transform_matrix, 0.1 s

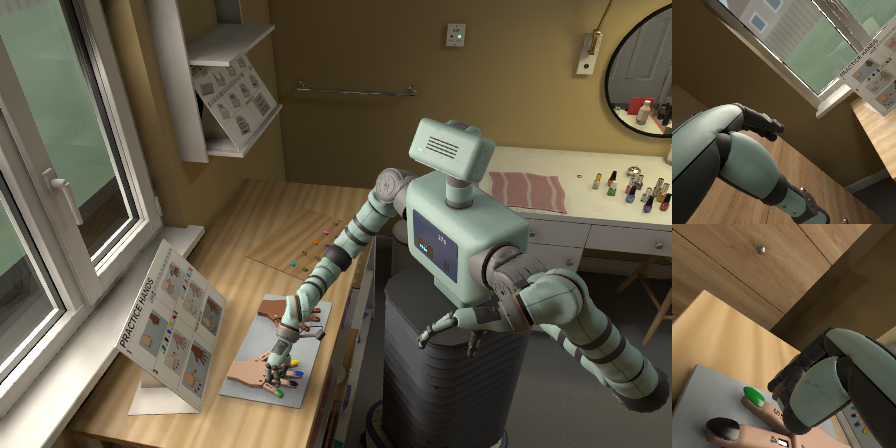R 560 -20 834, 21 22 -95, 84 46 29, 0, tips 18 37 68, 15 40 104, 5 37 63. L 355 364 1250, 38 -18 -91, -82 38 -42, 81, tips 13 10 103, 18 -89 104, 3 -90 105. Base. Camera 783 802 1930, -37 -73 -58, -88 47 -3
right matrix: -0.498 0.842 0.209 0.560 0.863 0.457 0.217 -0.020 0.087 0.288 -0.954 0.834; gripper: 0.000; thumb: 0.018 0.037 0.068; index: 0.015 0.040 0.104; middle: 0.005 0.037 0.063
left matrix: -0.422 -0.823 0.381 0.355 -0.907 0.383 -0.177 0.364 -0.001 -0.420 -0.907 1.250; gripper: 0.081; thumb: 0.013 0.010 0.103; index: 0.018 -0.089 0.104; middle: 0.003 -0.090 0.105
base: 0.000 0.000 0.000

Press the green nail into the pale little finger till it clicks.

right matrix: -0.483 0.850 0.211 0.560 0.871 0.443 0.212 -0.019 0.086 0.287 -0.954 0.831; thumb: 0.018 0.038 0.068; index: 0.015 0.040 0.105; middle: 0.005 0.036 0.062
left matrix: -0.422 -0.823 0.381 0.355 -0.907 0.384 -0.176 0.364 -0.002 -0.420 -0.908 1.249
